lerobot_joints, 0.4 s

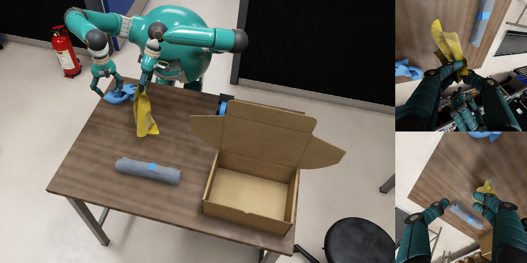R joints 155 49 -95 67 -59 102 95, 557 -86 269, 6 -1 -100, -71 71 -5, 44, tips 0 -31 146, 12 30 147, -12 30 147. L joints 156 63 -86 100 -71 79 76, 522 40 278, 42 -23 -88, 91 10 40, 0, tips 0 0 143, 12 -4 148, -12 -6 147. Torso joints 351. Base. Camera 1321 470 1184, -58 -15 -80, -25 97 1
{"right_j1.pos": 154.7, "right_j2.pos": 48.6, "right_j3.pos": -94.6, "right_j4.pos": 66.6, "right_j5.pos": -58.7, "right_j6.pos": 101.8, "right_j7.pos": 95.4, "right_grip.pos": 35, "right_thumb_x.pos": 0.0, "right_thumb_y.pos": -31.3, "right_thumb_z.pos": 145.6, "right_index_x.pos": 11.5, "right_index_y.pos": 29.7, "right_index_z.pos": 146.7, "right_middle_x.pos": -11.5, "right_middle_y.pos": 30.0, "right_middle_z.pos": 146.9, "left_j1.pos": 155.8, "left_j2.pos": 62.5, "left_j3.pos": -86.3, "left_j4.pos": 99.8, "left_j5.pos": -71.1, "left_j6.pos": 78.7, "left_j7.pos": 75.7, "left_grip.pos": 0, "left_thumb_x.pos": 0.0, "left_thumb_y.pos": 0.4, "left_thumb_z.pos": 143.2, "left_index_x.pos": 11.5, "left_index_y.pos": -4.1, "left_index_z.pos": 147.6, "left_middle_x.pos": -11.5, "left_middle_y.pos": -5.8, "left_middle_z.pos": 147.4, "t1.pos": 350.7, "forward.pos": 0.0, "left.pos": 0.0, "turn_left.pos": 0.0}

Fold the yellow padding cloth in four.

{"right_j1.pos": 154.7, "right_j2.pos": 48.6, "right_j3.pos": -94.6, "right_j4.pos": 66.6, "right_j5.pos": -58.7, "right_j6.pos": 101.8, "right_j7.pos": 95.4, "right_grip.pos": 35, "right_thumb_x.pos": 0.0, "right_thumb_y.pos": -32.0, "right_thumb_z.pos": 145.9, "right_index_x.pos": 11.5, "right_index_y.pos": 29.5, "right_index_z.pos": 146.7, "right_middle_x.pos": -11.5, "right_middle_y.pos": 30.9, "right_middle_z.pos": 147.1, "left_j1.pos": 155.9, "left_j2.pos": 62.5, "left_j3.pos": -86.4, "left_j4.pos": 99.8, "left_j5.pos": -71.1, "left_j6.pos": 78.7, "left_j7.pos": 75.7, "left_grip.pos": 0, "left_thumb_x.pos": 0.0, "left_thumb_y.pos": -21.0, "left_thumb_z.pos": 129.4, "left_index_x.pos": 11.5, "left_index_y.pos": 18.5, "left_index_z.pos": 134.7, "left_middle_x.pos": -11.5, "left_middle_y.pos": 15.1, "left_middle_z.pos": 135.9, "t1.pos": 350.7, "forward.pos": 0.0, "left.pos": 0.0, "turn_left.pos": 0.0}
